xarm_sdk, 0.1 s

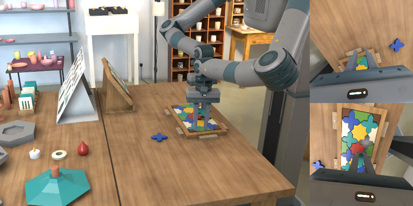R 361 18 72, 0 -1 -100, -100 0 0, 19. L 423 185 63, 1 -1 -100, 98 -22 1, 31. Base. Camera 893 1299 683, -22 -89 -40, -97 24 1
right.set_servo_cartesian([360.7, 18.1, 72.1, 180.0, -0.4, -89.8])
right.set_gripper_position(124)
left.set_servo_cartesian([423.0, 184.9, 62.8, 179.6, 0.3, 77.2])
left.set_gripper_position(204)
base.move(0.0, 0.0, 0.0)

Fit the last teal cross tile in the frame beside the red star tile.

right.set_servo_cartesian([345.6, 20.7, 65.3, 179.9, -0.4, -90.4])
right.set_gripper_position(0)
left.set_servo_cartesian([423.1, 184.6, 62.8, 179.6, 0.3, 77.2])
base.move(0.1, 0.1, 0.0)
